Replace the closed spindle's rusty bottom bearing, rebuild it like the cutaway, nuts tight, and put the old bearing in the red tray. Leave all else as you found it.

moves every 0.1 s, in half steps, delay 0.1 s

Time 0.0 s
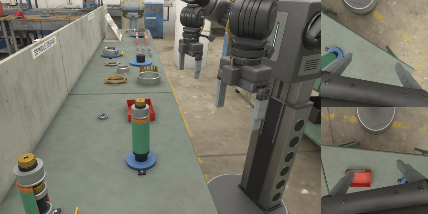C526 R529577487500600500542500409110e495490535 L544566374500600500542500409110e602481360

hold
R500504500 L500504500
R500518500e500518500 L500518500e500518500
R500536500e500536500 L500536500e500536500
R500552500e500550498 L500552500e500550500
R500556500e497554497 L500556500e500552498
R500554500e498554498 L500554500e500552498
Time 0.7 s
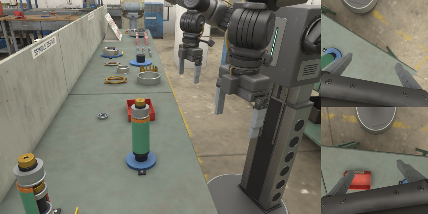C526 R529583487500600500542500409110e495496535 L544572374500600500542500409110e602487359

R500546500e500548500 L500546500e500548500
R500544500e500544502 L500542502e500546500
R500538502e502540502 L500536502e502542502
R500524500e503528503 L500524500e503530503
R500508500
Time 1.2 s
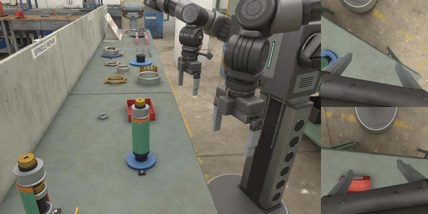C526 R529596487500600500542500409110e495508534 L544585374500600500542500409110e602499359

hold
L502500502
hold
L500502500
B501500501
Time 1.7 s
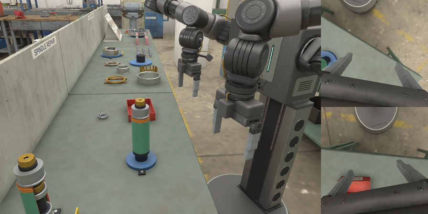C526 R529597487500600500542500409110e495510535 L544586374500600500542500409110e602501360

B509500511
B522501529
L499502496 B533501545
R495504489 B537502549
R498502492 L498506492 B532501541
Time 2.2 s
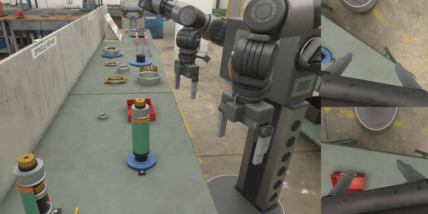C526 R522597475500600500550500413110e483510516 L547585364500600500550500413110e607501353

B519500525
hold
R505496513 L505490513
hold
hold
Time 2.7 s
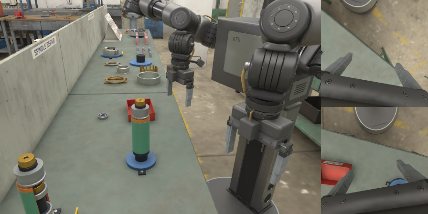C526 R518597465500600500555500417110e478510507 L550586356500600500555500417110e610501350

hold
hold
L501498504
hold
hold
